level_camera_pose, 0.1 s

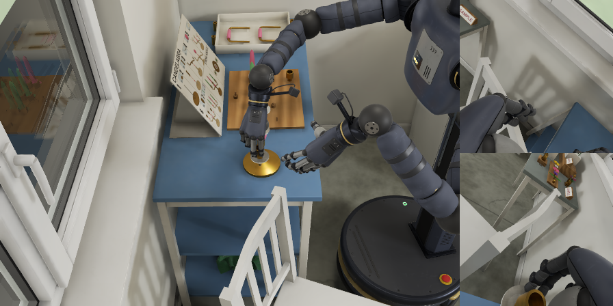R 24 1144 1129, -1 100 1, -25 1 -97, 23, tips 15 27 125, 24 64 126, 6 65 126, -10 40 64, -21 39 58. L 123 938 942, -39 55 74, 64 -42 64, 96, tips 15 12 123, 21 -106 124, 4 -106 125, -13 -107 122, -28 -104 102. Base. Camera 1332, -4 72 70, 100 6 0
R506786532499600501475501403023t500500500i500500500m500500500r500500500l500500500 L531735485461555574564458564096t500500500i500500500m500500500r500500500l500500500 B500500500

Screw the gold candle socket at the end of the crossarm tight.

R506786532499600501443500418008t502513497i498491498m499493497r500500497l501501498
